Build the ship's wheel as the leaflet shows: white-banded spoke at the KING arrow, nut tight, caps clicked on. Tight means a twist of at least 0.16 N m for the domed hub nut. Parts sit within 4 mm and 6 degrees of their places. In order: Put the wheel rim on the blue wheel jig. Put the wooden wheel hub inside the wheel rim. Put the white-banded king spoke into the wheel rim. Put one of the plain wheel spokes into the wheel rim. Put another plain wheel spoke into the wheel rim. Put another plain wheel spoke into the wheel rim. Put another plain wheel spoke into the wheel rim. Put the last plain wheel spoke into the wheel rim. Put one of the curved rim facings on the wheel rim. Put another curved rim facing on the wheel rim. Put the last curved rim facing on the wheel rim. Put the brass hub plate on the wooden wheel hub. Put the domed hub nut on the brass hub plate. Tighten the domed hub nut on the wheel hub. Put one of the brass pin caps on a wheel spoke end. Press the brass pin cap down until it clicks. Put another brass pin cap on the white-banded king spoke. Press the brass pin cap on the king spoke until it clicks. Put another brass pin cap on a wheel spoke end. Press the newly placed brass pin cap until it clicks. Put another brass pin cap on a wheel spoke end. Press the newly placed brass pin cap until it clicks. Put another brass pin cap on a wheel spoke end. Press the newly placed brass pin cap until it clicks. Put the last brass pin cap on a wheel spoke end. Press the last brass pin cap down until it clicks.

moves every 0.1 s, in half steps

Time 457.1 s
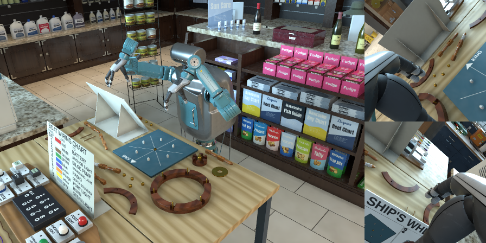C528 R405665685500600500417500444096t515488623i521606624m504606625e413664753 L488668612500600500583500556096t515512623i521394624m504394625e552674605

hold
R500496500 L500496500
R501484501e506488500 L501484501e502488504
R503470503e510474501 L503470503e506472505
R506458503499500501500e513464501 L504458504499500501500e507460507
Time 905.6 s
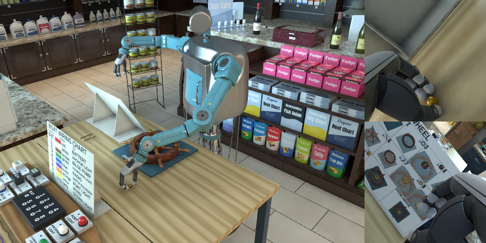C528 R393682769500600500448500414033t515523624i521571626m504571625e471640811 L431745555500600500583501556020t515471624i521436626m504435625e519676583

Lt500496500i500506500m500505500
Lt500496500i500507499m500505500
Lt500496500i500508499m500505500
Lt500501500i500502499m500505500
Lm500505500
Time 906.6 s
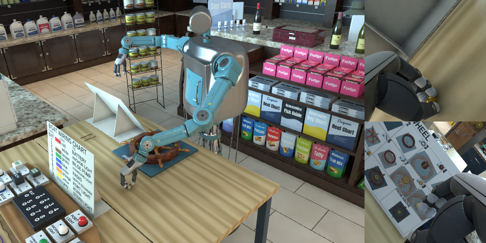C528 R393682769500600500448500414033t515523624i521571626m504571625e471640811 L431745555500600500583500556008t515466624i522444626m504443626e519676583

Li499510497
L500490500
L500470500m500505498
L500438500
L502410504500502500500t502490497i499506497m501504498
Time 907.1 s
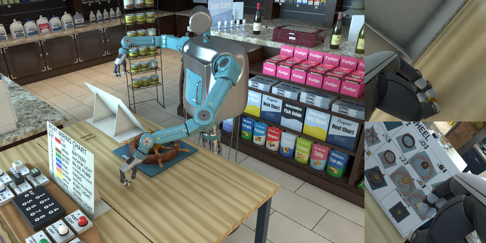C528 R393682769500600500448500414033t515523624i521571626m504571625e471640811 L431738555500600499583501556007t515466624i522445626m503444625e522674581

L511402520500514500500
L522412543500532500500t502488497i499507497m501505498e546470456
L535436567500550500500t502487496i499508497
L541466584502562498500t502486496i499509497
L546488594502568498500
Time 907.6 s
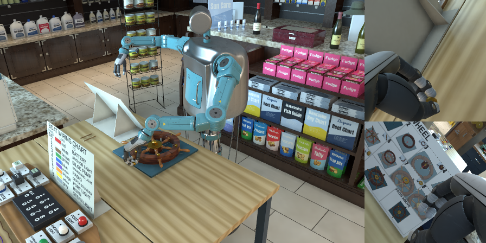C528 R393682769500600500448500414033t515523624i521571626m504571625e471640811 L437719568499600499596501527007t515466624i521444626m504443626e534668571

L546498596502570498500
L548500594502570498500m500506497
L548500594502570500500
L548502596502570500500
L546502596502570500500
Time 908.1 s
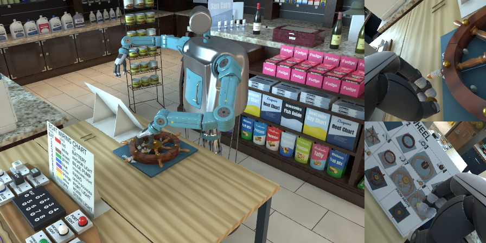C528 R393682769500600500448500414033t515523624i521571626m504571625e471640811 L449719590499600499596500471007t515466624i521445626m504444625e542666568

L546502596502570498500
L546500594502570498500
L546500594502570500500
L546500596502570500500
L546500596500570500500
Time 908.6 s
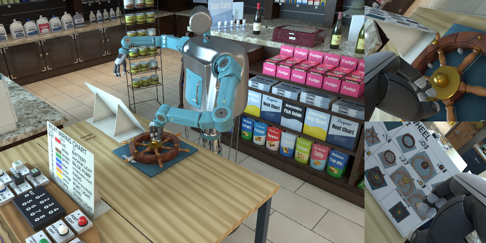C528 R393682769500600500448500414033t515523624i521571626m504571625e471640811 L462719618499600500555500416007t516466624i521445626m504444625e539668569

L546500596500570498500e457508518
L546500594500570498500
L546500594500570498500
L544506590502566498500t501489497i499508497m500505498
L539512583502560500500t501490497i499507497
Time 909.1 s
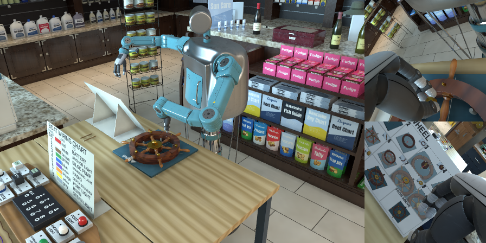C528 R393682769500600500448500414033t515523624i521571626m504571625e471640811 L474719643500600500494500400007t516466624i521445626m504444625e526672576

L530520561500544500500t501491497m501504498
L515526531500522500500i499506498m501504498
L506522510t501490497
L502512502
L500504500500500500500
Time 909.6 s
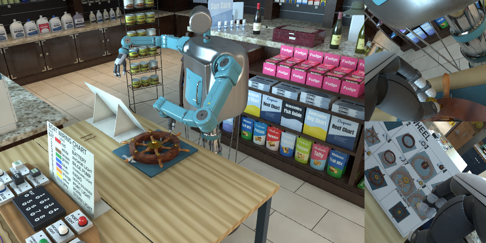C528 R393682769500600500448500414033t515523624i521571626m504571625e471640811 L479724651500600500474500404008t515467624i521444626m504444625e522675582

hold
hold
hold
L500502500
L500508500
L500510502
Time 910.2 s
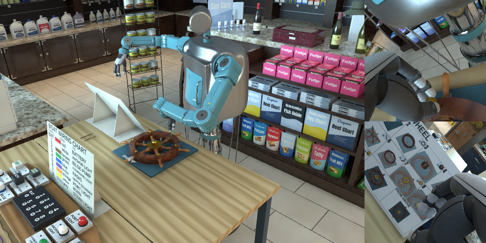C528 R393682769500600500448500414033t515523624i521571626m504571625e471640811 L479725651500600500474500404008t515467624i521444626m504444625e522675582

L500510502
L500510502
L500510502
L500510500
L500510500
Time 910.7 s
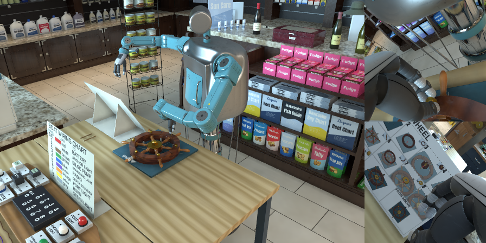C528 R393682769500600500448500415033t515523624i521571626m504571625e471640811 L479728652500600500474500404008t515467624i521444626m504444625e522677583

L500510500
L498510500
L498510500
L500508500
L500506500
